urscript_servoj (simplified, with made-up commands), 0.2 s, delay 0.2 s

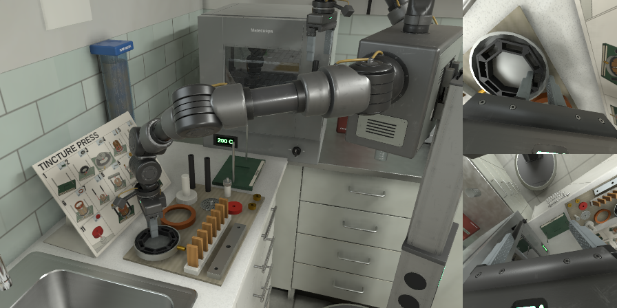R joints 141 7 -88 119 -67 47 -147, 316 -21 1386, 0 0 -100, 0 100 0, 110. L joints 86 48 -126 66 -53 12 -4, 541 519 942, 0 0 -100, 88 -47 0, 28. Torso joints 909. Base. Camera -175 1094 1650, 53 -71 -46, -80 -60 0
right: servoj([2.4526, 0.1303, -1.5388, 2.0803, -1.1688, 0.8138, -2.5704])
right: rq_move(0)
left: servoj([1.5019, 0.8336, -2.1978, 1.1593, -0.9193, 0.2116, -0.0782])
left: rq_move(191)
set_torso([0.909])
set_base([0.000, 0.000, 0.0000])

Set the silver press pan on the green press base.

right: servoj([2.4530, 0.1348, -1.5358, 2.0869, -1.1678, 0.8136, -2.5661])
left: servoj([1.5890, 0.8608, -2.1765, 1.2659, -1.0027, 0.1804, -0.0362])
left: rq_move(255)
set_base([0.000, 0.000, 0.0002])
